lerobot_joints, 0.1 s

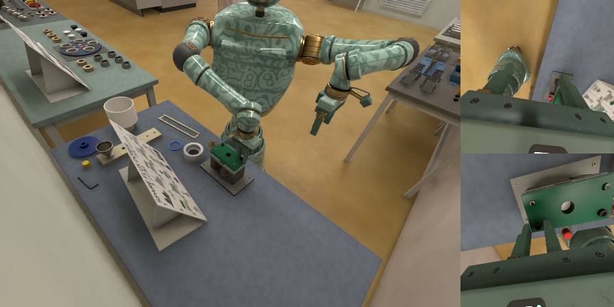R joints 104 -4 -115 74 126 -80 127, 483 56 143, 0 0 -100, -50 -86 0, 24. L joints 133 60 -113 113 -108 110 -107, 435 300 328, 0 0 -100, 86 -51 0, 81. Torso joints 308. Base. Camera 1089 104 792, -68 -11 -73, -23 97 7
{"right_j1.pos": 104.0, "right_j2.pos": -3.7, "right_j3.pos": -114.8, "right_j4.pos": 74.1, "right_j5.pos": 126.0, "right_j6.pos": -80.1, "right_j7.pos": 127.0, "right_grip.pos": 21, "left_j1.pos": 132.5, "left_j2.pos": 60.4, "left_j3.pos": -113.3, "left_j4.pos": 113.0, "left_j5.pos": -107.9, "left_j6.pos": 109.9, "left_j7.pos": -107.2, "left_grip.pos": 74, "t1.pos": 307.5, "forward.pos": 0.0, "left.pos": 0.0, "turn_left.pos": 0.0}

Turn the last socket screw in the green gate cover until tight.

{"right_j1.pos": 100.6, "right_j2.pos": -2.2, "right_j3.pos": -109.8, "right_j4.pos": 74.5, "right_j5.pos": 122.5, "right_j6.pos": -85.0, "right_j7.pos": 101.5, "right_grip.pos": 21, "left_j1.pos": 132.5, "left_j2.pos": 60.4, "left_j3.pos": -113.3, "left_j4.pos": 113.0, "left_j5.pos": -107.9, "left_j6.pos": 109.9, "left_j7.pos": -107.2, "left_grip.pos": 74, "t1.pos": 307.4, "forward.pos": 0.0, "left.pos": 0.0, "turn_left.pos": 0.0}
